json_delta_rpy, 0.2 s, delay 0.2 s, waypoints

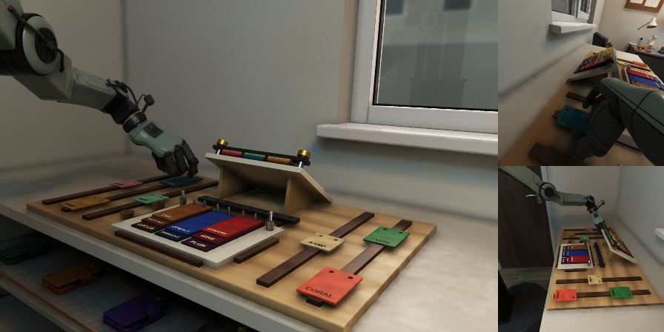R 781 -30 41, 42 -14 -90, -31 -95 0, 35, tips 21 19 135, 21 94 137, 8 52 90, -13 49 79. Camera -167 -533 277, 93 31 -20, 32 -95 3

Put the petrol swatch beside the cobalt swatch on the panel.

{"arm": {"position": {"x": -0.6, "y": -4.4, "z": -4.0}, "rotation": {"roll": 0.6, "pitch": 0.4, "yaw": 0.1}, "grip": 0.31, "thumb": {"thumb_x": 0.1, "thumb_y": -0.6, "thumb_z": 0.6}, "index": {"index_x": 0.0, "index_y": 0.1, "index_z": 0.0}, "middle": {"middle_x": 0.2, "middle_y": 0.2, "middle_z": -0.5}, "ring": {"ring_x": 0.0, "ring_y": 0.0, "ring_z": 0.1}}}
